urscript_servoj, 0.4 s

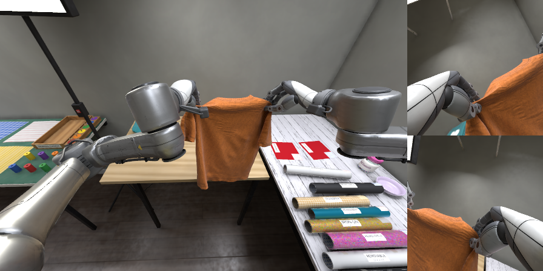R joints 67 98 -72 142 12 -37 111, 566 -232 432, 48 40 -78, 84 4 53, 0, tips 18 48 132, 26 61 135, 6 60 134, -11 56 131. L joints 63 31 -48 139 13 -106 76, 568 10 434, 51 -22 -83, -84 8 -53, 0, tips 18 -46 133, 24 -61 136, 6 -58 135, -11 -53 132. Torso joints 748. Base. Camera 133 -6 677, 77 -2 -64, -3 -100 0
servoj([1.1677, 1.7067, -1.2621, 2.4833, 0.2057, -0.6493, 1.9437]) # right
rq_move(255) # right
set_thumb([0.018, 0.048, 0.132]) # right
set_index([0.026, 0.061, 0.135]) # right
set_middle([0.006, 0.060, 0.134]) # right
set_ring([-0.011, 0.056, 0.131]) # right
servoj([1.0928, 0.5411, -0.8358, 2.4179, 0.2302, -1.8548, 1.3244]) # left
rq_move(255) # left
set_thumb([0.018, -0.046, 0.133]) # left
set_index([0.024, -0.061, 0.136]) # left
set_middle([0.006, -0.058, 0.135]) # left
set_ring([-0.011, -0.053, 0.132]) # left
set_torso([0.748])
set_base([0.000, 0.000, 0.0000])

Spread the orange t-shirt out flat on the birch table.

servoj([1.1654, 1.7175, -1.2598, 2.4908, 0.2015, -0.6461, 1.9495]) # right
set_thumb([0.019, 0.062, 0.126]) # right
set_index([0.023, 0.048, 0.130]) # right
set_middle([0.006, 0.055, 0.132]) # right
servoj([1.0972, 0.5382, -0.8368, 2.4256, 0.2300, -1.8657, 1.3268]) # left
set_thumb([0.020, -0.063, 0.125]) # left
set_index([0.022, -0.047, 0.131]) # left
set_middle([0.006, -0.053, 0.132]) # left
set_ring([-0.011, -0.054, 0.132]) # left
set_base([-0.003, 0.000, -0.0003])
